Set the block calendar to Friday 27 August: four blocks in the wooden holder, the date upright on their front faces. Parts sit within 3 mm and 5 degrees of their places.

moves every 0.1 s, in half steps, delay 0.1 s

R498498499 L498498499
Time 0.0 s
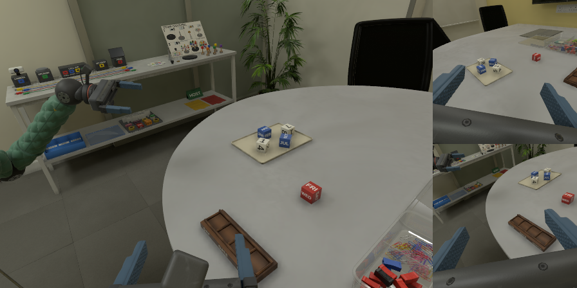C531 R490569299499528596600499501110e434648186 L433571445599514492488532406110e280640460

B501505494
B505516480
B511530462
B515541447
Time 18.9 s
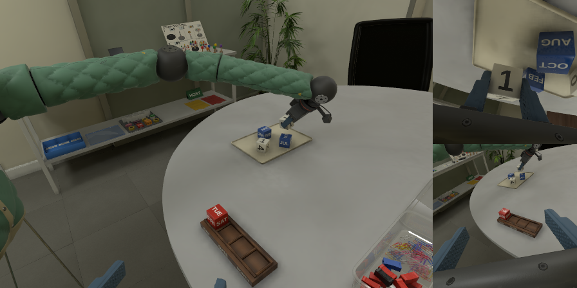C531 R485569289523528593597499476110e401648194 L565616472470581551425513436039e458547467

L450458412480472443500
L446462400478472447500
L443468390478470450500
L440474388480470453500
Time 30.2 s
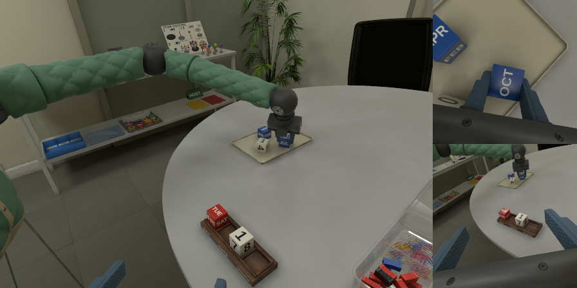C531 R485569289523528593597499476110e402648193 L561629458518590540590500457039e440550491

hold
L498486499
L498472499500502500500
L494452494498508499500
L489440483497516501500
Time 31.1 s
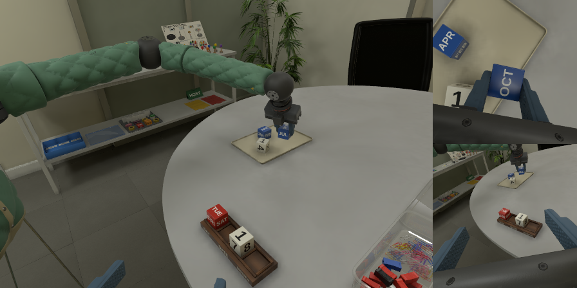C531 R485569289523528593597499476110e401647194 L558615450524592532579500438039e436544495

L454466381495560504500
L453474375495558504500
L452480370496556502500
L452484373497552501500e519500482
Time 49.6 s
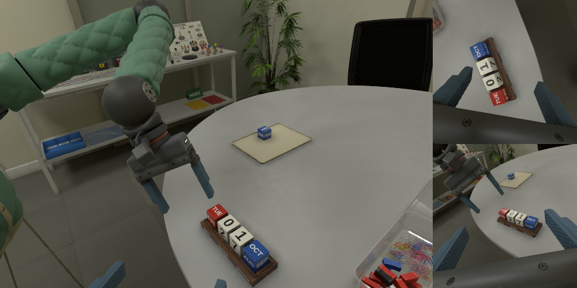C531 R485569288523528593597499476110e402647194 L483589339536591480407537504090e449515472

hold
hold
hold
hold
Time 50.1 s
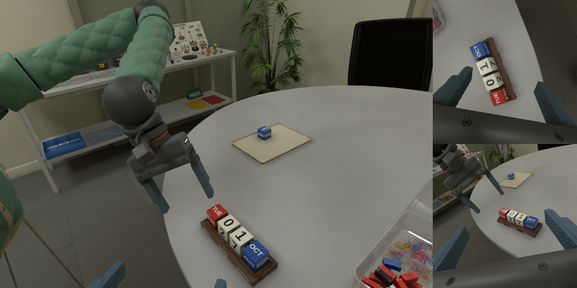C531 R485569288523528593597499476110e402647194 L483589339536591480407537504090e449515472

done
